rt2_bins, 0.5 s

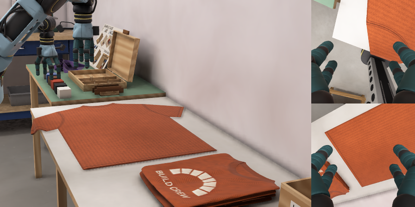R 396 -57 316, 1 0 -100, 39 92 0, 94, tips 19 -55 131, 19 55 131, -19 55 131, -19 -55 131. L 340 383 179, 0 0 -100, 39 -92 0, 93, tips 19 55 131, 19 -54 131, -19 -54 131, -19 55 131. Base. Camera 44 -1505 599, 38 88 -28, 92 -39 3

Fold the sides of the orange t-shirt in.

0 121 76 69 128 129 63 79 128 134 128 128 122 128 128 122 128 128 134 128 118 100 99 130 129 194 130 128 114 128 128 149 128 128 149 128 128 107 128 128 128 128
